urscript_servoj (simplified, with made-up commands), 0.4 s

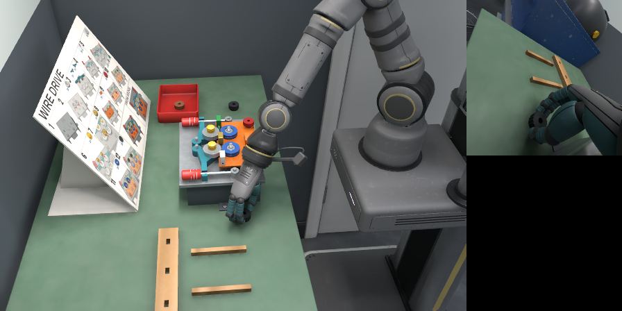R joints 35 22 53 128 22 7 -56, 429 164 837, 0 0 -100, 70 71 0, 24, tips 12 20 105, 20 56 106, 6 57 105. Torso joints 484. Base. Camera 507 832 1583, -6 -75 -66, -100 8 0
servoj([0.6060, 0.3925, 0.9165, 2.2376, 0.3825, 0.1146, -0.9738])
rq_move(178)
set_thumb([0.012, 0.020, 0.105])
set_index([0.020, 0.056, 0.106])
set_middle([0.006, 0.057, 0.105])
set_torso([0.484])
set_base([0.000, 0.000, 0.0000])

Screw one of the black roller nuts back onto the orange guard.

servoj([0.6987, 0.3135, 1.0033, 2.2238, 0.4115, 0.2127, -0.9798])
rq_move(231)
set_thumb([0.014, 0.034, 0.101])
set_index([0.019, 0.050, 0.104])
set_middle([0.005, 0.052, 0.103])
set_base([0.000, 0.000, 0.0002])
